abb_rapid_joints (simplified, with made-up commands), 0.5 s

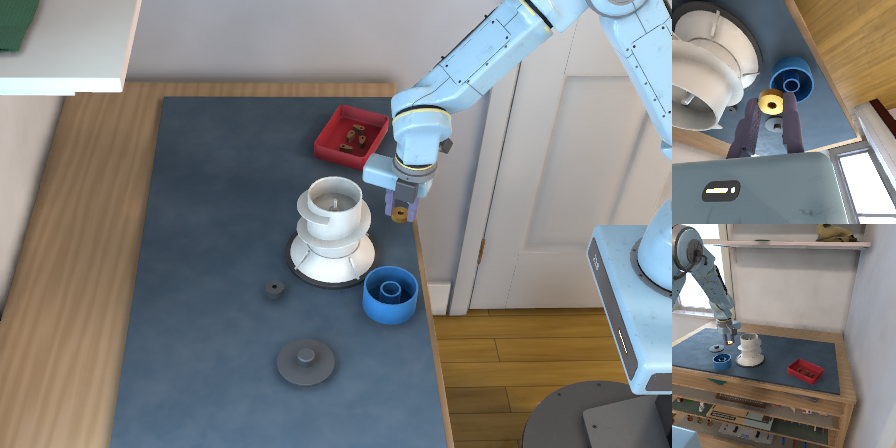R joints 23 31 30 108 -35 54 -63, 539 -13 170, 0 0 -100, -91 41 0, 26. Torso joints 529. Base. Camera 732 1052 1158, -5 -72 -69, -100 4 4
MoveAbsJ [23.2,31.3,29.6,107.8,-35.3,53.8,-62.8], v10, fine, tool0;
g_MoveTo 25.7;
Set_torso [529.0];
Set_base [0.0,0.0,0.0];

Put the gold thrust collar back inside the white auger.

MoveAbsJ [22.6,41.1,27.2,84.9,-39.7,69.3,-75.6], v300, fine, tool0;
g_MoveTo 0.0;
Set_base [-0.1,0.0,0.0];
